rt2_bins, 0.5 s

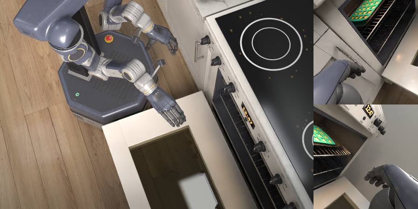R 503 -237 672, 41 -14 -90, 84 -33 43, 80, tips 15 -1 125, 21 94 126, 4 94 125, -12 95 122, -27 92 108. L 325 23 637, -3 -9 -100, -96 -26 5, 96, tips 15 12 123, 21 -106 124, 4 -106 125, -13 -107 122, -28 -104 102. Camera 751 -757 2131, -21 33 -92, 91 41 -6

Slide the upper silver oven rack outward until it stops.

0 128 128 92 128 128 128 42 128 128 128 128 128 128 128 128 128 128 128 128 128 128 128 128 128 93 128 128 128 0 128 128 128 128 128 128 128 128 128 128 128 128 128 128 128
